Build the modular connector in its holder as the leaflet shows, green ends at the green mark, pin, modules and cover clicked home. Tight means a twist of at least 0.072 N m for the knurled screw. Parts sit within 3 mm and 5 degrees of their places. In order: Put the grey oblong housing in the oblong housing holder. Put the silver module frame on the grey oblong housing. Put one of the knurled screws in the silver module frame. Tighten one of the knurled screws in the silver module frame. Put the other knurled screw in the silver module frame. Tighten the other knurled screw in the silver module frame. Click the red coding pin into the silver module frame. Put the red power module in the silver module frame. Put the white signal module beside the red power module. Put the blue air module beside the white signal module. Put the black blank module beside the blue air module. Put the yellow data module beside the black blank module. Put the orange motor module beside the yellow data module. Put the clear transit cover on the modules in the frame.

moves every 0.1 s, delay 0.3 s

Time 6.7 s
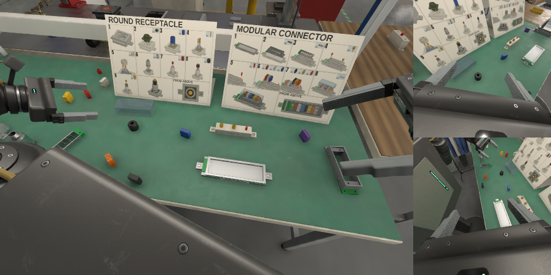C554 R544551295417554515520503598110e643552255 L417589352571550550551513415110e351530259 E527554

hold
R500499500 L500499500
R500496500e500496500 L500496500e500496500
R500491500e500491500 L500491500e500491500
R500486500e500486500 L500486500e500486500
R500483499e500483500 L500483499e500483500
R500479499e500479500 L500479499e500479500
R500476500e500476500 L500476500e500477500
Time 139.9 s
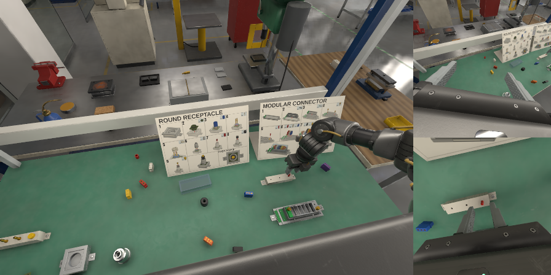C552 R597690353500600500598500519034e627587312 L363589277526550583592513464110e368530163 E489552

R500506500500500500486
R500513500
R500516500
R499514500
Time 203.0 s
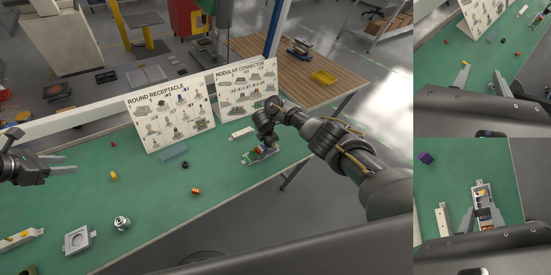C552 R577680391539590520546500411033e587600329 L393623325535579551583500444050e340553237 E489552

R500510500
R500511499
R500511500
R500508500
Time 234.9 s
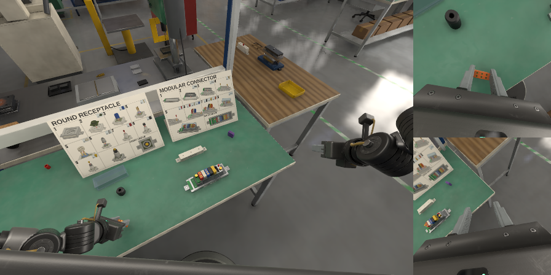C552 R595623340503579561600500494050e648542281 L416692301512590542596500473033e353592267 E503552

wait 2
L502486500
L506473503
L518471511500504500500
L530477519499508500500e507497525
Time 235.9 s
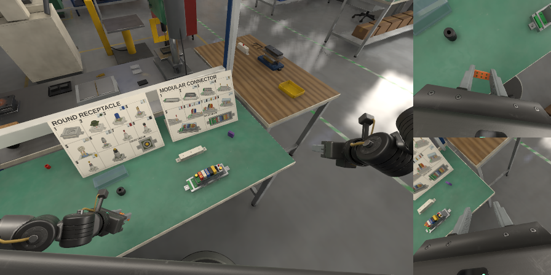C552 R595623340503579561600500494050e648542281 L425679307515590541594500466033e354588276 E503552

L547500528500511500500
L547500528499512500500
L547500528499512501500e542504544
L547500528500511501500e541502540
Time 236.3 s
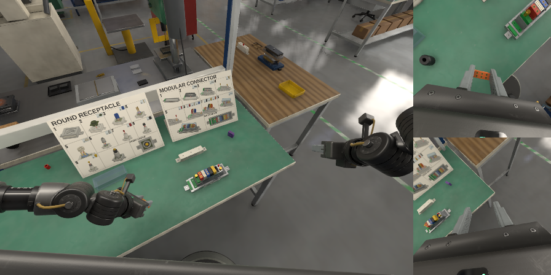C552 R595623340503579561600500494050e648542281 L442678317521590539588500452033e363593289 E503552

L547500528500511500500
L546500527500512500500
L546499527500512500500
L546499528500512500500
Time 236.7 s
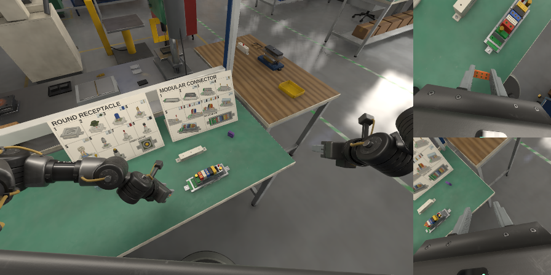C552 R595623340503579561600500494050e648542281 L463678330527590534579500438033e381595307 E503552

L546499528500511500500
L546500527500511500500
L543500526500511500500
L540499524500510499500
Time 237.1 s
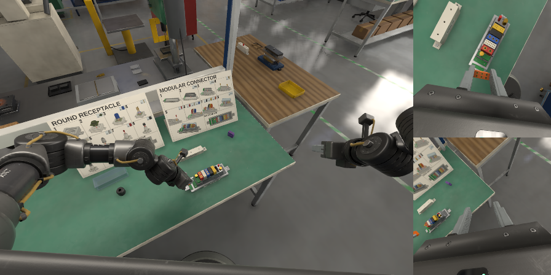C552 R595623340503579561600500494050e648542281 L482679342532590529566500425033e399596319 E503552

L535499521501508499500
L530501518501507500500
L524504515501506500500
L519505512500504500500
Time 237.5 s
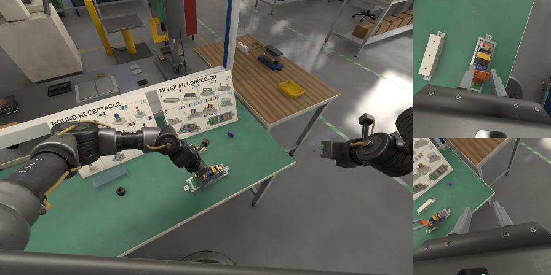C552 R595623340503579561600500494050e648542281 L500679353537590523554499416033e417594326 E503552

L510504506
hold
hold
hold
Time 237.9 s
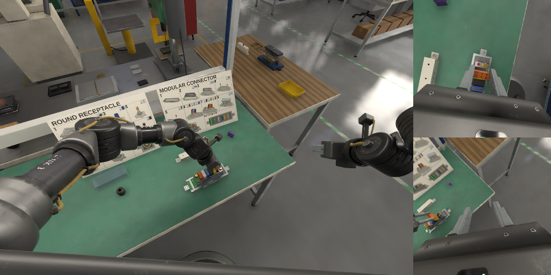C552 R595623340503579561600500494050e648542281 L512680360539590520546500411033e430594328 E503552

hold
hold
hold
L499500500
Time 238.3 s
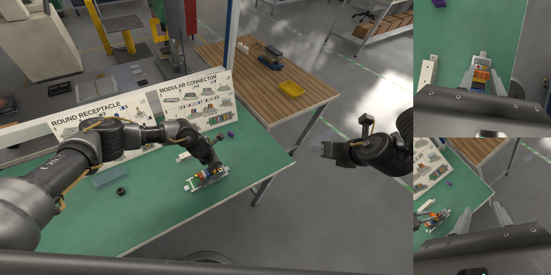C552 R595623340503579561600500494050e648542281 L513680360539590520546500411033e431594328 E503552

hold
hold
hold
L500501499
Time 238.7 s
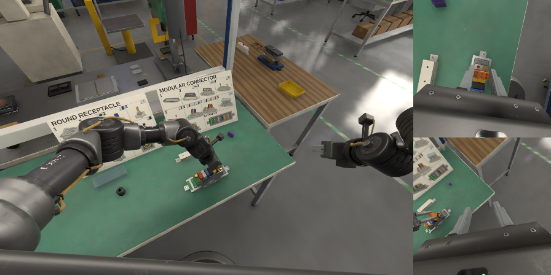C552 R595623340503579561600500494050e648542281 L512681360539590520546500411033e430594328 E503552

L501503498501500500500
L501507499
L501510499
L500511500
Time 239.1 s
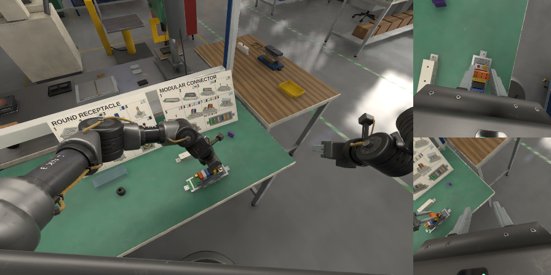C552 R595623340503579561600500494050e648542281 L512681360539590520546500411033e431594328 E503552

L500511500
L500508500
L500505499
L500503500
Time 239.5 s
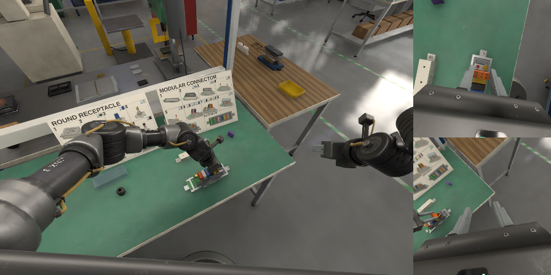C552 R595623340503579561600500494050e648542281 L512685360539590520546500411033e432596327 E503552

L500504500
L500504500
L499505499
hold
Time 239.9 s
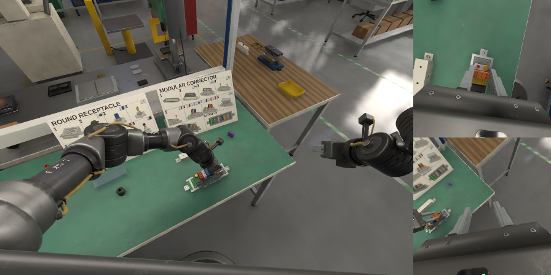C552 R595623340503579561600500494050e648542281 L513687360539590521546500411033e433598326 E503552

hold
L499506500
L499510500
L499513500
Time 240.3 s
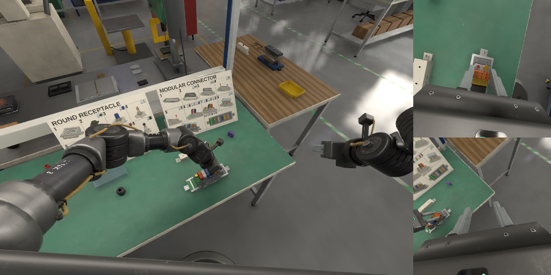C552 R595623340503579561600500494050e648542281 L513688360539590521546501411033e433598326 E503552

L499514500
L499517500
L499519500
L499516500
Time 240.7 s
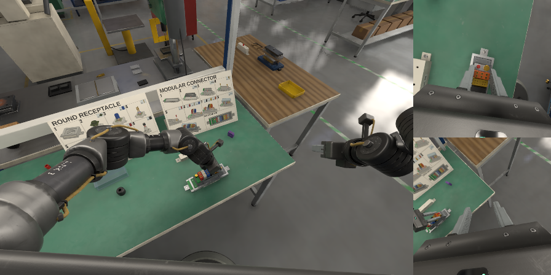C552 R595623340503579561600500494050e648542281 L513690360539590521546500411033e433599326 E503552

L499515500
L499509500
L499503500
L499502500
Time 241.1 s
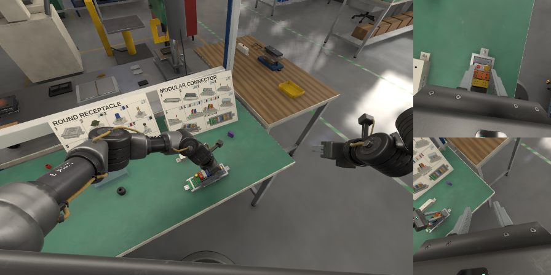C552 R595623341503579562600500494050e649542282 L513691361540589521546501411033e434600326 E503552

hold
hold
hold
L500502500500500500517
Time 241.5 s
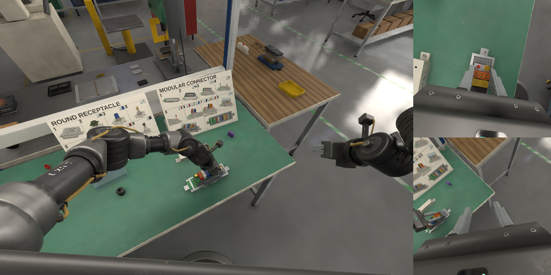C552 R595623340503579561600500494050e648542281 L512691359539590521546500411033e433599324 E503552

hold
hold
L500501500
L500499500
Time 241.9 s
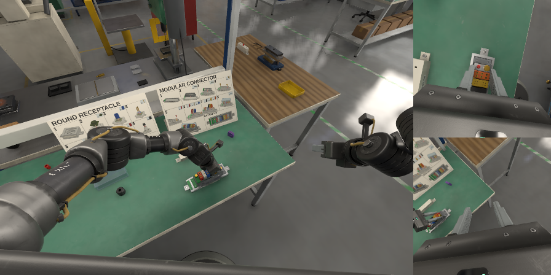C552 R595623340503579561600500494050e648542281 L513691360539590521546501411033e433600325 E503552

hold
L500499500
L500495500
L500490500
L500485500
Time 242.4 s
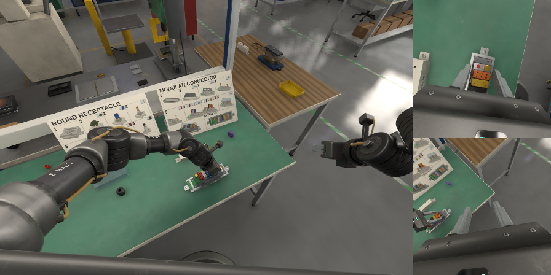C552 R595623340503579561600500494050e648542281 L512691360539590521546500411050e433600325 E503552

L497482500
L487484499
L475489498
L462494498
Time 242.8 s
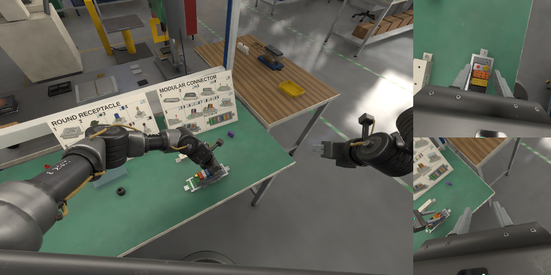C552 R595623340503579561600500494050e648542281 L513687360539590521546501411050e431597326 E503552

L453498497499499500530
L448500496
L447500496
L446500496
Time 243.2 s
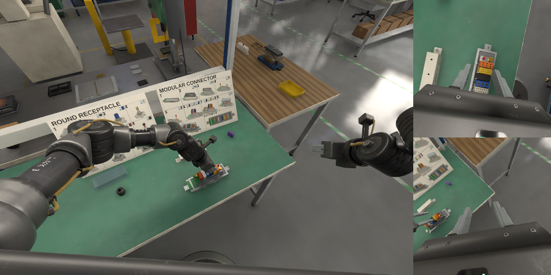C552 R595623340503579561600500494050e648542281 L503682359539590521546501411050e421595327 E503552

L445500496500499500500
L445501497
L445501497
L446500497
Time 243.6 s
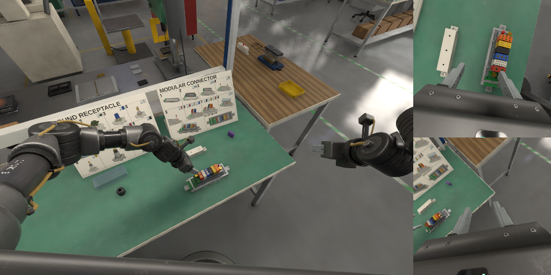C552 R595623340503579561600500494050e648542281 L481682358539590521547500412080e401592322 E503552

L446500496500499500500
L446500496e467486481
L446500497
L446500498500499500500
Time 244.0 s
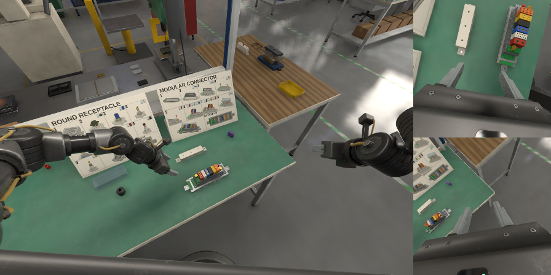C552 R595623340503579561600500494050e648542281 L458682356539590521548500412080e384588314 E503552

L445501496
L445500496
L446500497
L447500497500499500500
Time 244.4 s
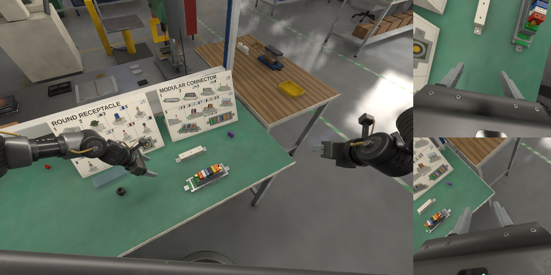C552 R595623340503579561600500494050e648542281 L434682355538590522549500413080e370583306 E503552

L447500497
L449500497
L453502497500499501500
L459505498
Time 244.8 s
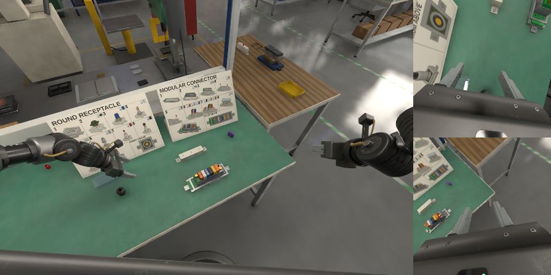C552 R595623340503579561600500494050e648542281 L409682353538590522550500414080e359578295 E503552

L466508498
L477513499
L487517499
L495513499
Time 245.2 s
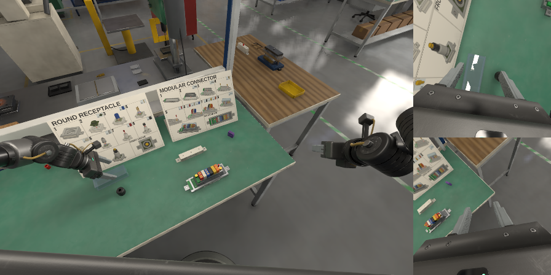C552 R595623340503579561600500494050e648542281 L390684352538590523551500414080e357577291 E503552

hold
hold
hold
hold
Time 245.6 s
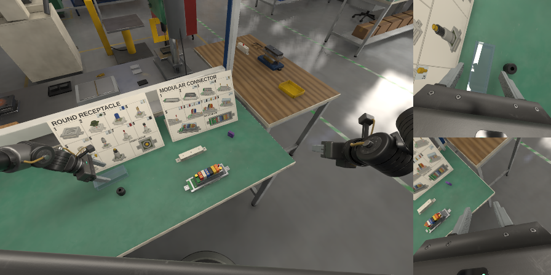C552 R595623340503579561600500494050e648542281 L384689351538590522551500414080e358580292 E503552

L500509501500499499486
L500518501
L500521500500499500500
L500518500500499500500
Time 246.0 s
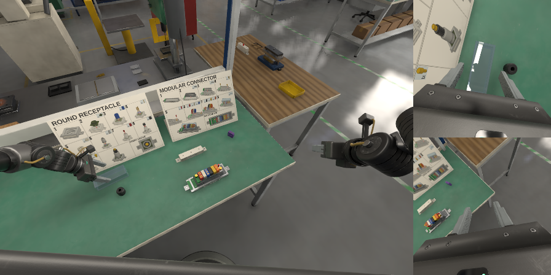C552 R595623340503579561600500494050e648542281 L384689352537590523551500414080e358580292 E503552

L500516499
L500512500
L500507500
hold
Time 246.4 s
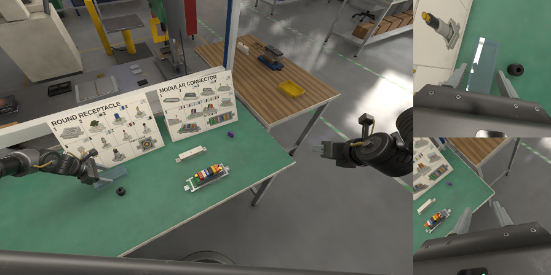C552 R595623340503579561600500494050e648542281 L384697352538590523552500415066e362586293 E503552

hold
L500500500500500500460
L500500500500500500460
L500500499500500500460
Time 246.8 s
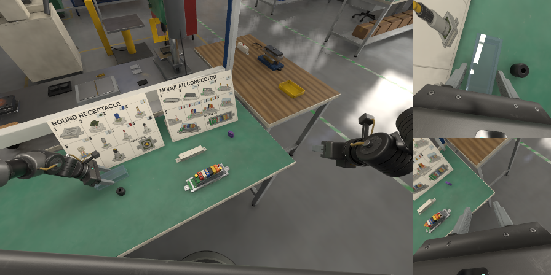C552 R595623340503579561600500494050e648542281 L384700352538590523552500415066e364589294 E503552

L500500500500500500460
L500499500500500500490
L500494500500500500490
L500487500500499500490
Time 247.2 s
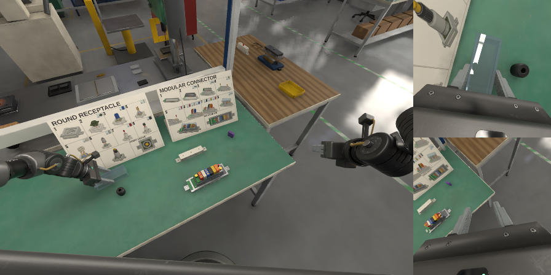C552 R595623340503579561600500494050e648542281 L384700352538590523553500415053e364589294 E503552

L499479500
L500475499500500500500
L500482500
hold
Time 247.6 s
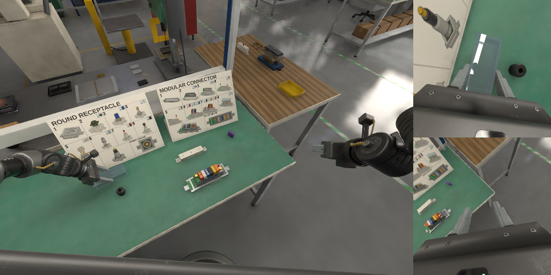C552 R595623340503579561600500494050e648542281 L384695352538590523553500415053e361585293 E503552

hold
hold
hold
L502485499
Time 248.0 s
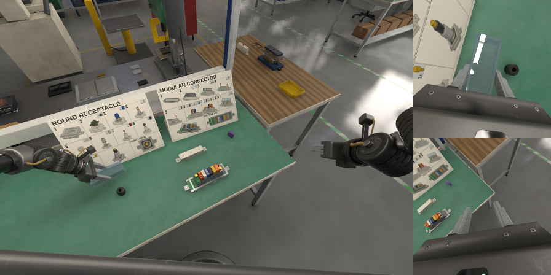C552 R595623340503579561600500494050e648542281 L384691352538590523553500415053e359582292 E503552

L507472499
L522470500500501500500
L538476501e497485503
L550485501500501500500
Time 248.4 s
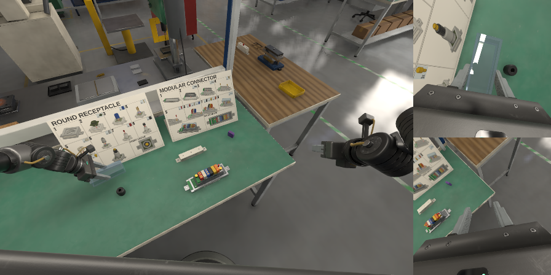C552 R595623340503579561600500494050e648542281 L385686352537590523553500415053e357578290 E503552

L555494501500501500500
L557499501500502499500
L556500500
L556499500500501500500
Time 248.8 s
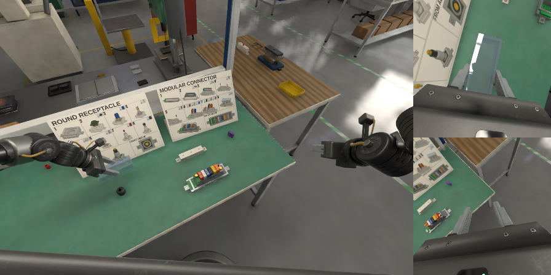C552 R595623340503579561600500494050e648542281 L404679352537590523552500415053e357575293 E503552

L557499500500501500500
L557499500
L556500500500502500500
L555500501
